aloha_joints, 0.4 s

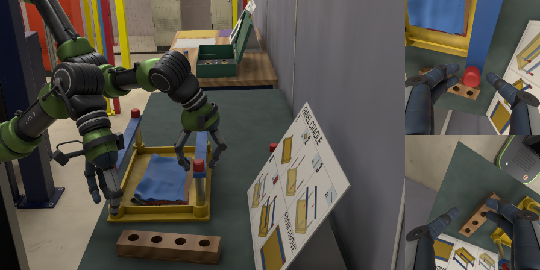R joints 20 -3 130 -21 -92 -153, 421 -386 197, 0 0 -100, -59 81 0, 41, tips 0 -30 145, 12 29 147, -12 29 146. L joints -40 33 73 -24 -79 -133, 583 -150 157, -6 -6 -100, 99 13 -7, 43, tips 0 31 146, 12 -29 146, -12 -30 147. Torso joints 717. Base. Camera 671 -1145 668, -7 91 -40, 100 6 -4
[-0.690, 0.578, 1.280, -0.427, -1.384, -2.322, 0.34, 0.000, 0.031, 0.146, 0.012, -0.029, 0.146, -0.012, -0.030, 0.147, 0.347, -0.047, 2.275, -0.366, -1.613, -2.677, 0.33, 0.000, -0.030, 0.145, 0.012, 0.029, 0.147, -0.012, 0.029, 0.146, 0.717, 0.000, 0.000, 0.000]

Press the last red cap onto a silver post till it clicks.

[-0.690, 0.595, 1.326, -0.423, -1.442, -2.348, 0.35, 0.000, 0.031, 0.146, 0.012, -0.029, 0.146, -0.012, -0.030, 0.147, 0.347, -0.047, 2.275, -0.366, -1.612, -2.677, 0.33, 0.000, -0.029, 0.146, 0.012, 0.029, 0.147, -0.012, 0.029, 0.146, 0.717, 0.000, 0.000, 0.000]
